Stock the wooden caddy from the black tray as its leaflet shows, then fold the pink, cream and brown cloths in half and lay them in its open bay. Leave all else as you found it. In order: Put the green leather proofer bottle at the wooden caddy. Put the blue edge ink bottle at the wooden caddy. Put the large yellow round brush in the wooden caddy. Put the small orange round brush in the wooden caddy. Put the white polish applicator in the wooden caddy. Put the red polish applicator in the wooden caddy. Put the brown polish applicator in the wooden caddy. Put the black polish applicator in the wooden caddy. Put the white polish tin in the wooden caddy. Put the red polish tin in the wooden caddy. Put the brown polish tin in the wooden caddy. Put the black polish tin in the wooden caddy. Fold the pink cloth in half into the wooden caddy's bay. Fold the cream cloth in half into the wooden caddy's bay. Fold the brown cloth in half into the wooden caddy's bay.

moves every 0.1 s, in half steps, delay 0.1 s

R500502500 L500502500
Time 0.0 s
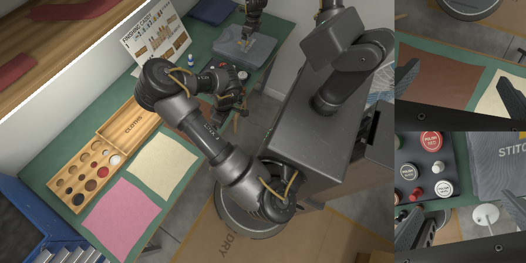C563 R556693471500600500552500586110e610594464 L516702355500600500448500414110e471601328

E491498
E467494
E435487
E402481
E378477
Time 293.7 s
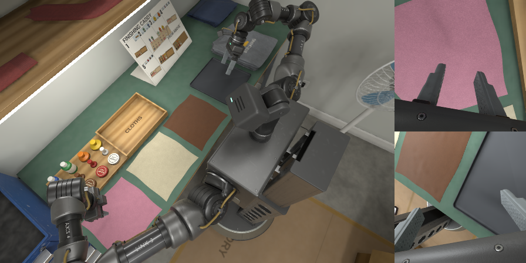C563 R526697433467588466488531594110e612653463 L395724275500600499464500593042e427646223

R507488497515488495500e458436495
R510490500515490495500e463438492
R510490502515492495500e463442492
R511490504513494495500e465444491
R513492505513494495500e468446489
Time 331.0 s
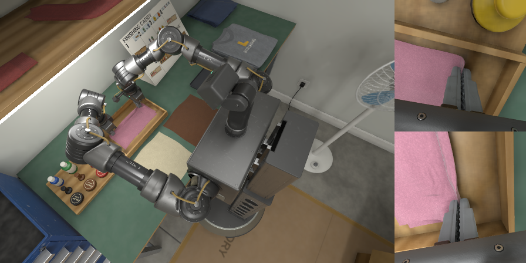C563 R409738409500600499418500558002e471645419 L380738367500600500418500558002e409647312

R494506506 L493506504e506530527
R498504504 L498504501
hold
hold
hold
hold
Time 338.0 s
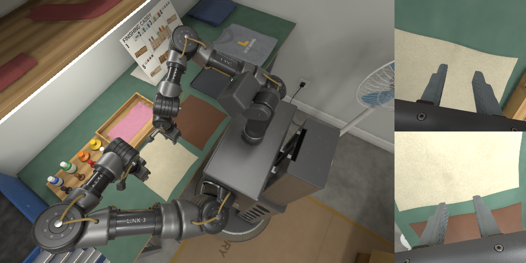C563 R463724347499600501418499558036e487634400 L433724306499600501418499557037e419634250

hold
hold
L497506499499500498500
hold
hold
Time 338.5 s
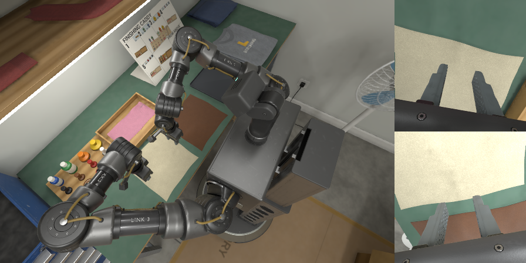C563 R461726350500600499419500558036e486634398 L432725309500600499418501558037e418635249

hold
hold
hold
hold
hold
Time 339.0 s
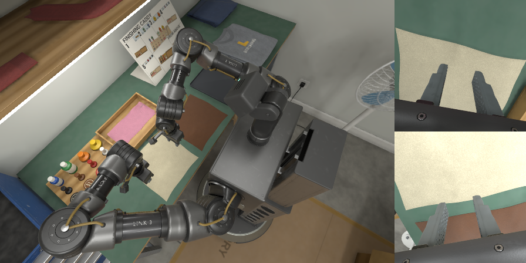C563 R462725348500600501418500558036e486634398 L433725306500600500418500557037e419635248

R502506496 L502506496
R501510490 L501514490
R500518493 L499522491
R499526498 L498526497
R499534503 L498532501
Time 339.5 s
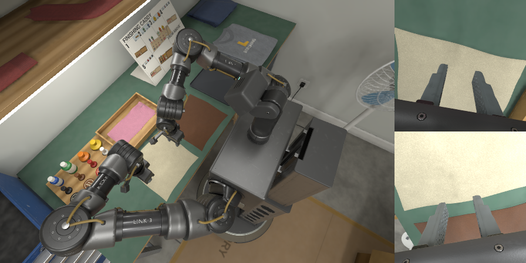C563 R462727348500600501418499558036e485636397 L433727306500600500418500557037e418638248

R501538502 L498538501
R501540497 L499540498
R500540496500500500500 L497540495
R499536498 L498536497
R500530500 L499532498500502500500
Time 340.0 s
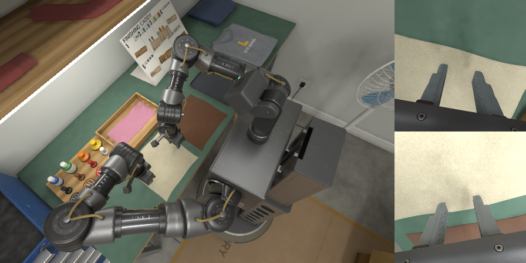C563 R462737348500600500418500558036e482643397 L432736307500600500418500557037e415644250

R502522499 L499524498
R502516499 L500516496
L500508496
hold
hold
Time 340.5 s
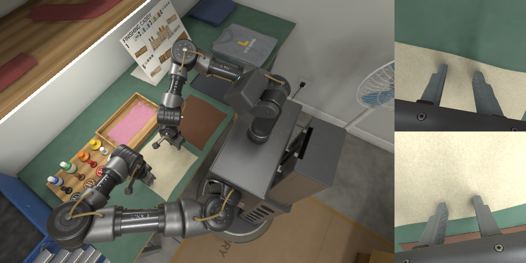C563 R462741349500600500418500558036e481646397 L432740307500600500419500558037e414647251

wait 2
R500502496 L500502496
hold
L500502496
hold
R501500497
hold
L501504497
R500506496 L501508497
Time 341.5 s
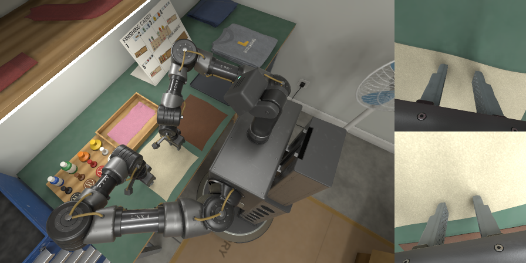C563 R462741349500600500418500558036e481646397 L432740307500600500419500558037e414647251

R500510496 L500512496
R500512496 L500512496
R501510497 L501510497
R501508497500500500497 L502510496500500500497
R501508497500500500496 L501508497
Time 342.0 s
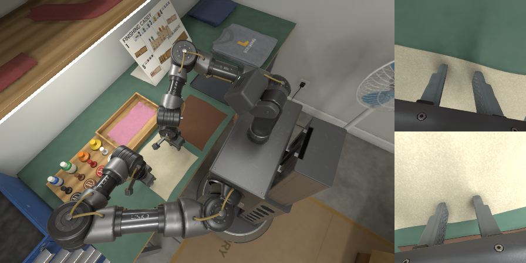C563 R462742348500600500418500558036e481647397 L432742307500600500419500558037e414648251

R501508497500500500509
hold
L502506496
R501506497
hold
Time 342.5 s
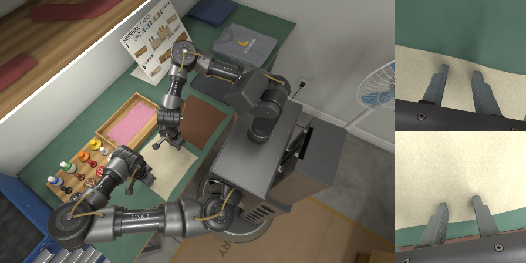C563 R462742348500600500418500558035e481647397 L432742307500600500419500558034e414648251

R501506497500500500496 L501506497500500500497
hold
hold
R499506498
R499506498500500500495 L501508497502500499495
hold
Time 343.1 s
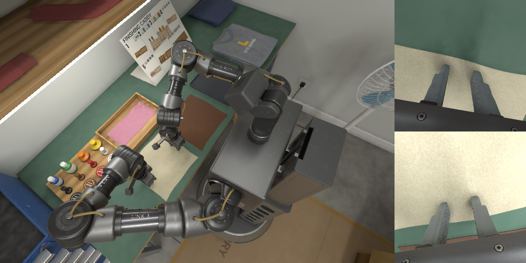C563 R462742348500600500418500558027e481647397 L432742307499600500419500558027e414648251

R499508498500500500495 L500506496500500500495
hold
R499506498500500500495 L501506497500500500495
hold
R501508497500500500494 L501508497500500500495
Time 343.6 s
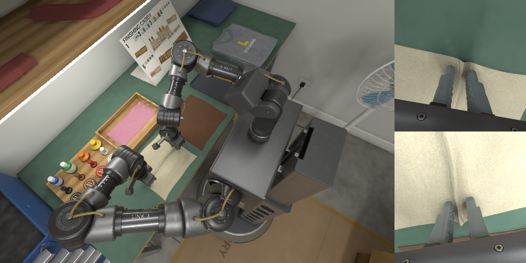C563 R462742348500600500418500558018e481647397 L432742307499600500419500558018e414648251

hold
R501506497500500500494 L500506496499500498493
R501506497500500500494 L500506496501500497493
L500506496502500499495
R499506498500500500495
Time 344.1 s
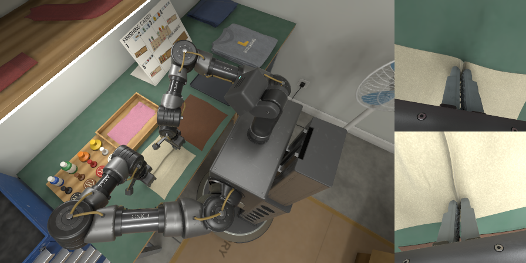C563 R462742348500600500418500558004e481647397 L432742307500600500419500558002e414648251

L500508496
R499508498
hold
L500506496
R499506498
L500508496
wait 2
R499500498502502499500 L500500496
R499492498 L500492496497500499500
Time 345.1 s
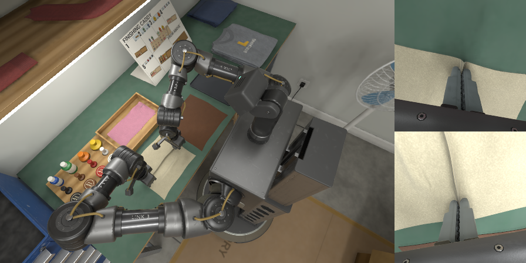C563 R462742348500600500419500558002e481647397 L432742307500600500419500558002e414648251

R499480498 L501480497
R502468499 L501468497
R502458499 L503458498
R501452497 L502452496
R502446496 L501446497
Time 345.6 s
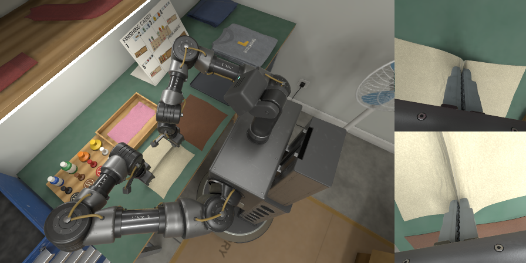C563 R462733348500600500419500558002e483641398 L432733307500600499419500558002e416642249

R501440497 L500442496e517450508
R501438497 L501440497e525436513
R502438496 L502440499e528432513
R504440502e535446521 L502440503
R505442508e541438523 L505442508
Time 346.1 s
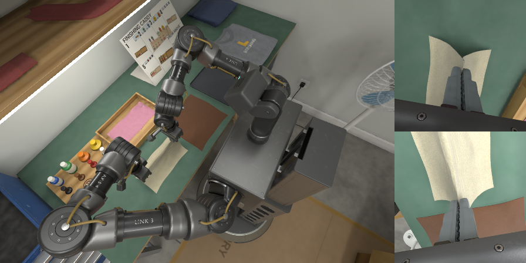C563 R462718349500600500419500558002e488629398 L432718307500600499419500558002e422629246

R510446520e543448534 L512448519
R517454530 L517454530
R521466541 L521466541
R524476549 L523476547
R524484549 L524484549
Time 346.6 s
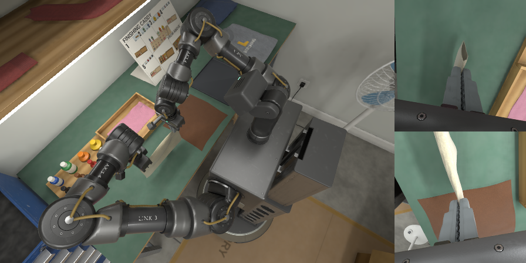C563 R466707357500600500419500558002e497620405 L436707316500600499419501558002e426621253

R522488545 L524490544
R519490538 L521494536
R518492531 L518494531502498499500
R512496523 L514496522
R510498515 L510498515
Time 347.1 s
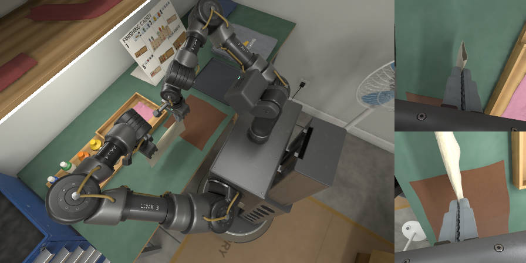C563 R470704367500600500419500558002e503618414 L441704325500600499418501557002e427619263

R506500506
hold
hold
hold
hold
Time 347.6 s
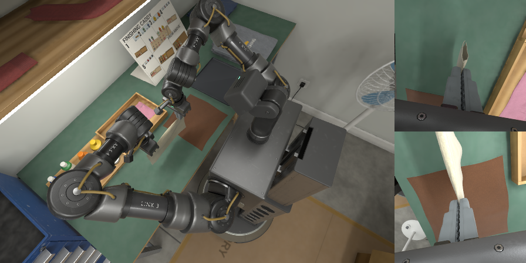C563 R471704368500600500419500558002e504618415 L441704327501600500418501557002e427619264

hold
B505500500
R501500497 B518500500
B532500500
B540500500
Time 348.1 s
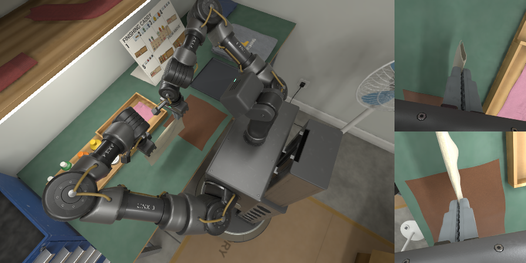C563 R462704371500600501419499558002e499618420 L432704329501600501418500557002e422618269

R504506517 B539500499
B526500498
hold
hold
hold
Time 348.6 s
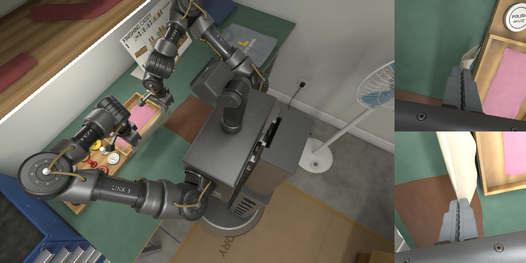C563 R454705377501600500419501558002e490618427 L424705335501600500418501557002e412618275

hold
hold
hold
hold
hold
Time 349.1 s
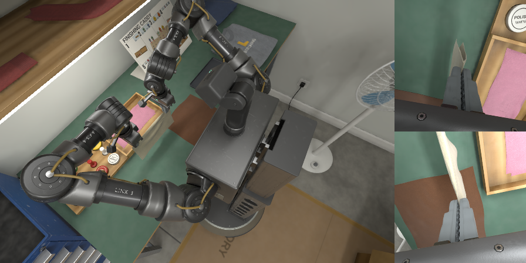C563 R454704377501600500419501558002e490618427 L424705336501600499418501557002e412618276

hold
hold
hold
hold
hold
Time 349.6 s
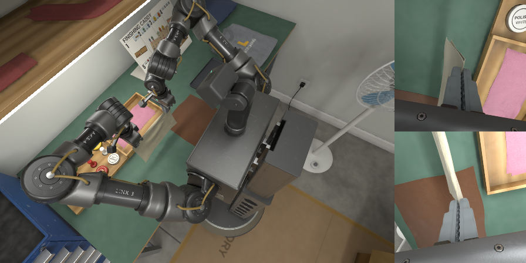C563 R454704377500600500419500558002e490618426 L425704335501600500418501557002e412618275

hold
hold
hold
hold
hold
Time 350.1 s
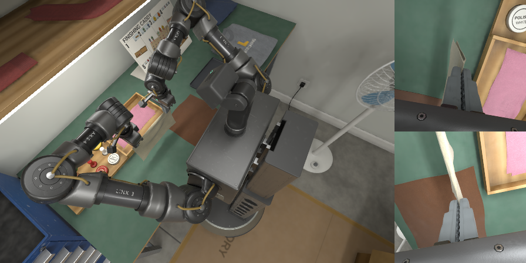C563 R455704377500600500419500558002e490618426 L425704335501600500418501557002e412618275

hold
hold
hold
hold
hold
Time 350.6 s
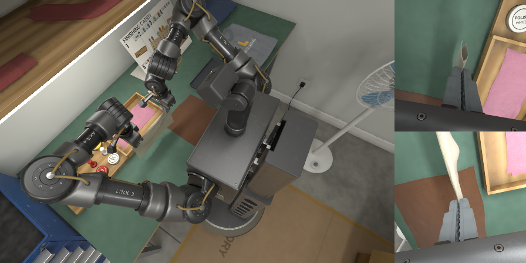C563 R455704377500600500419500558002e490618426 L425704335501600500418501557002e412618275

hold
hold
hold
hold
hold
